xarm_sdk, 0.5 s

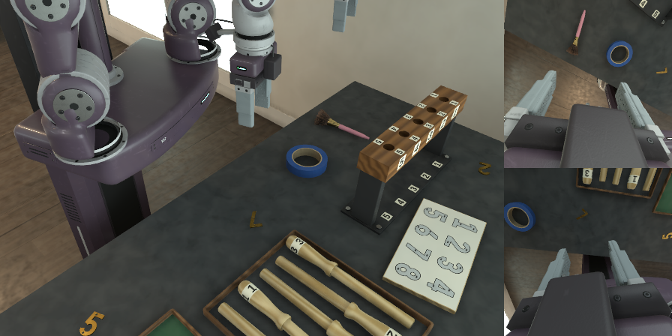R 300 -7 331, 2 -2 -100, -3 -100 2, 62. L 362 409 360, 3 0 -100, -1 -100 0, 94. Base. Camera 575 -654 797, -30 69 -66, 92 40 0
right.set_servo_cartesian([300.3, -6.8, 331.1, 179.0, -1.1, -1.8])
right.set_gripper_position(559)
left.set_servo_cartesian([362.2, 408.9, 360.4, 179.7, -1.7, -0.8])
left.set_gripper_position(850)
base.move(0.0, 0.0, 0.0)

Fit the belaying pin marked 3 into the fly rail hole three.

right.set_servo_cartesian([381.3, -29.8, 257.9, 176.9, -8.4, -10.1])
right.set_gripper_position(396)
left.set_servo_cartesian([366.5, 407.0, 360.2, 178.7, -12.1, -5.8])
